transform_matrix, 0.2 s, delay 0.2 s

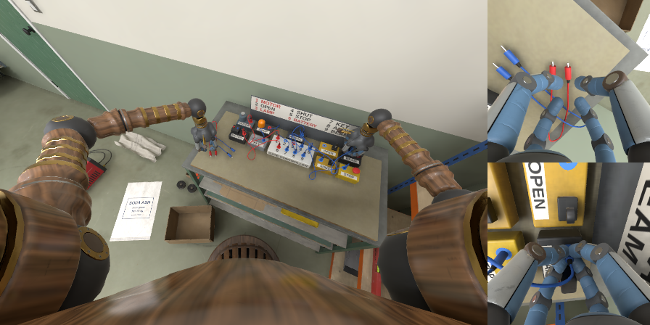R 659 -604 85, 8 -8 -99, 36 -93 10, 6, tips 0 -11 178, 12 -1 179, 1 15 180, -14 0 179. L 682 205 101, 0 1 -100, -83 56 0, 34, tips 0 26 179, 26 0 179, 0 -27 179, -27 0 179. Base. Head 0 60. Camera 102 0 920, 50 0 -87, 0 -100 0
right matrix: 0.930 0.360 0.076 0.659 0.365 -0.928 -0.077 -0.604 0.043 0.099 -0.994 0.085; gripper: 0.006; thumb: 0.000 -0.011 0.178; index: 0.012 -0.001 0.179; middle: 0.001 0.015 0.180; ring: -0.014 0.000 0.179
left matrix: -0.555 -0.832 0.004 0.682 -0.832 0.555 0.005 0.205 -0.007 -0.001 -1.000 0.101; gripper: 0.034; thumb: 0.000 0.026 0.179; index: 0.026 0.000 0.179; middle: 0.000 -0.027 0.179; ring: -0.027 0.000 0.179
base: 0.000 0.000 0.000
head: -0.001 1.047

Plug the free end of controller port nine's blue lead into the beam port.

right matrix: 0.930 0.359 0.078 0.660 0.365 -0.928 -0.079 -0.604 0.044 0.102 -0.994 0.071; gripper: 0.000; thumb: 0.000 0.020 0.154; index: -0.033 0.000 0.140; middle: 0.000 -0.033 0.139; ring: 0.033 0.000 0.139
left matrix: -0.556 -0.831 0.004 0.683 -0.831 0.556 0.007 0.205 -0.007 0.001 -1.000 0.101; ring: -0.028 0.000 0.179
base: 0.000 0.000 -0.001
head: 0.001 1.048
